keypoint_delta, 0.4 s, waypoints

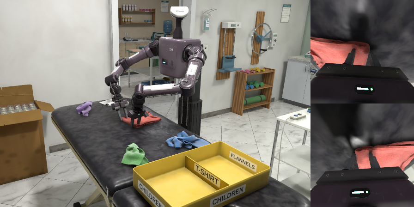R -215 719 1874, 28 93 -22, 79 -9 61, 39. L -124 718 1756, -14 94 33, -78 10 -61, 41. Base. Camera 1576, 0 31 95, 100 -2 0

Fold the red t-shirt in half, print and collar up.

R503503502508498507491500493 L504502503507498506491501494 B500500500
